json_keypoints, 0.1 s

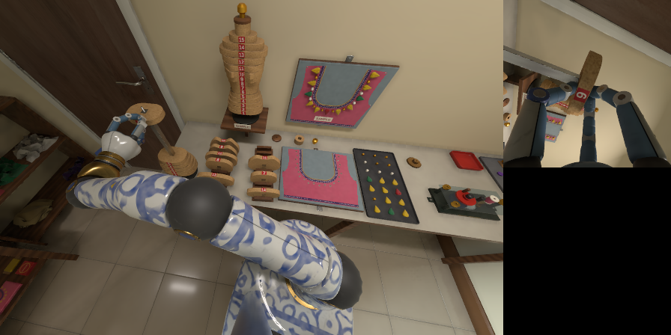R 274 643 380, 97 24 -1, 4 -12 99, 11, tips 0 -24 147, 8 5 145, -3 6 141. Base. Camera 5 175 744, 50 18 -84, 33 -94 0
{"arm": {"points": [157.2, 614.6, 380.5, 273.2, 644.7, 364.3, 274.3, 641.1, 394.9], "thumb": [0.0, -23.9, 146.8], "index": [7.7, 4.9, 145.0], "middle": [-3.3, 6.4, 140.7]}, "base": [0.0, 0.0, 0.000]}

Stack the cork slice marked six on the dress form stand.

{"arm": {"points": [157.8, 615.4, 378.1, 274.0, 644.8, 367.1, 274.8, 642.5, 387.0], "thumb": [-1.0, 6.0, 129.9], "index": [-0.3, -13.2, 135.9], "middle": [3.7, -14.6, 128.7]}, "base": [0.1, -0.1, 0.000]}
